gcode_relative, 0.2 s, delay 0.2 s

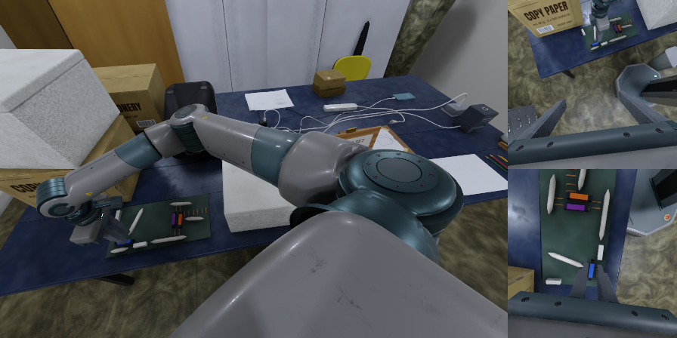R 564 113 820, 0 0 -100, -80 60 0, 20. L 373 415 1113, 21 -22 -95, -71 -70 0, 128. Base. Head -45 52. Camera 108 -50 1450, 44 -44 -78, -70 -71 0

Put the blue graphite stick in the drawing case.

T1 G91 G1 X2.3 Y0.1 Z-13.6
